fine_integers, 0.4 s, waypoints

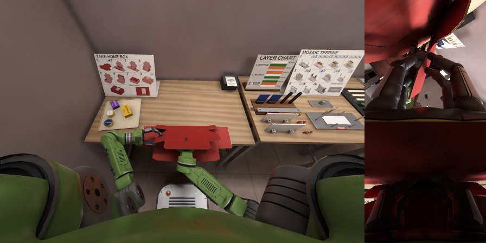R 422 -18 29, 79 -1 -62, 2 100 1, 23, tips 17 -21 146, 18 18 144, -18 21 146, -18 -21 146. L 412 133 80, 20 -95 -25, 83 3 56, 0, tips 18 11 146, 18 -5 146, -18 -10 147, -18 6 145. Base. Head 0 57. Camera 98 3 726, 54 0 -84, 0 -100 0
42208,-1836,2860,229,22381,-17,2291,1730,-2058,14570,1842,1832,14443,-1842,2109,14639,-1842,-2111,14640,41212,13319,7992,15458,10210,-5235,0,1813,1068,14615,1842,-480,14580,-1842,-952,14659,-1842,556,14484,0,0,0,14,10017

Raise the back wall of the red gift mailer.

42121,-2166,1845,204,22552,-75,2716,1831,-2246,14663,1842,2159,14632,-1842,2209,14639,-1842,-2091,14613,45518,13006,11704,13533,13015,-8123,0,1862,-265,13992,1842,802,13833,-1842,1248,13559,-1842,-644,14083,17,54,2,18,10017
